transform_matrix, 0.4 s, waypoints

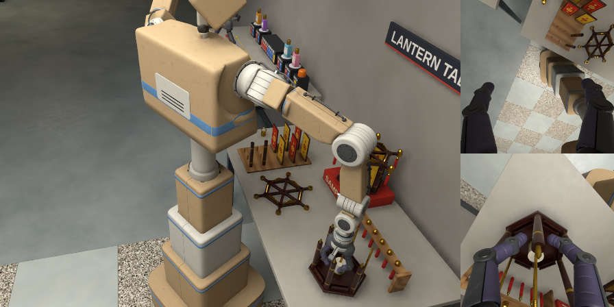R 82 -606 153, -1 0 -100, -16 99 0, 29, tips 0 -23 146, 0 22 147. L 352 280 572, 0 0 -100, 0 -100 0, 126, tips 0 75 146, 0 -74 147. Base. Camera -711 -919 1231, 54 57 -62, 74 -67 2
right matrix: -0.988 -0.156 -0.006 0.082 -0.156 0.988 0.001 -0.606 0.006 0.002 -1.000 0.153; gripper: 0.029; thumb: 0.000 -0.023 0.146; index: 0.000 0.022 0.147
left matrix: 1.000 0.001 -0.002 0.352 0.001 -1.000 0.002 0.280 -0.002 -0.002 -1.000 0.572; gripper: 0.126; thumb: 0.000 0.075 0.146; index: 0.000 -0.074 0.147
base: 0.000 0.000 0.000

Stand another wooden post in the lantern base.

right matrix: -0.953 -0.301 -0.008 0.092 -0.301 0.954 0.002 -0.587 0.007 0.004 -1.000 0.272; gripper: 0.036; thumb: 0.000 -0.026 0.146; index: 0.000 0.026 0.147
left matrix: 1.000 0.001 -0.001 0.352 0.001 -1.000 0.002 0.280 -0.001 -0.002 -1.000 0.572
